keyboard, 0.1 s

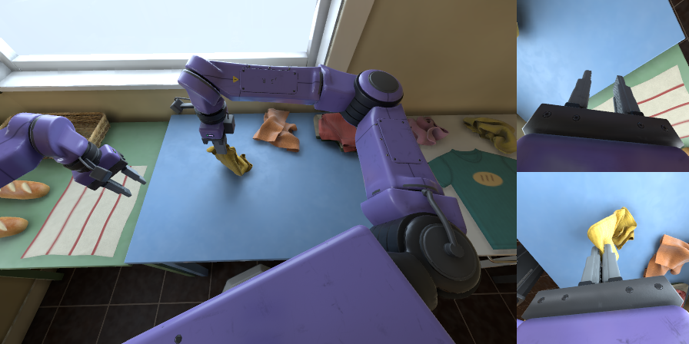R -105 428 356, 1 100 3, 8 -3 100, 8. L -348 471 256, 26 96 1, -70 20 -68, 39. Base. Head -24 57. Camera 1433, 0 84 54, 100 0 0

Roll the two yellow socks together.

R> d1 r12 w3 q2 x3
